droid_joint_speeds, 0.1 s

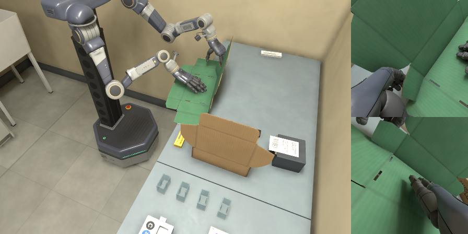R joints 18 35 -66 92 -5 -76 52, 543 -31 854, 17 -1 -98, 98 0 17, 29, tips 56 104 74, 27 143 97, 3 153 102, -17 145 97, -39 120 89. L joints 10 52 -24 72 20 -87 2, 630 143 940, -9 2 -100, -97 24 9, 70, tips 15 -4 125, 21 -90 125, 4 -89 125, -12 -90 121, -28 -91 108. Torso joints 575. Base. Camera 889 -1020 1783, -26 61 -74, 92 40 0

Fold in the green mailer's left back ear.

[-0.01, 0.00, 0.00, 0.00, 0.00, 0.00, 0.00, 0.71, 0.000, 0.000, 0.000, 0.000, 0.000, 0.000, 0.000, 0.000, 0.000, 0.000, 0.000, 0.000, 0.000, 0.000, 0.000, -0.22, -0.14, -0.07, 0.04, -0.26, 0.34, 0.35, 0.27, 0.000, 0.000, 0.000, 0.000, 0.000, 0.000, 0.000, 0.000, 0.000, 0.000, 0.000, 0.000, 0.000, 0.000, 0.000, 0.000, 0.000, 0.000, 0.00]
